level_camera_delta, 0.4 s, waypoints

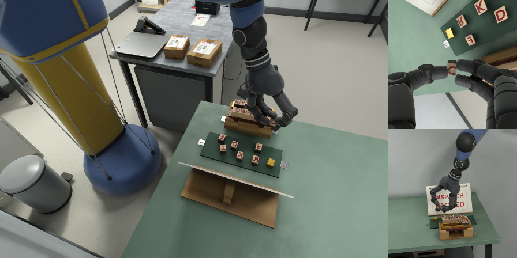R 210 464 408, 36 89 -27, -48 43 77, 11, tips 0 -18 159, 15 15 160, -15 15 160. Base. Camera 589, -4 76 64, 100 5 0

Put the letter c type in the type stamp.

R488500535529573476489t500507496i500495497m500495497 B500500500
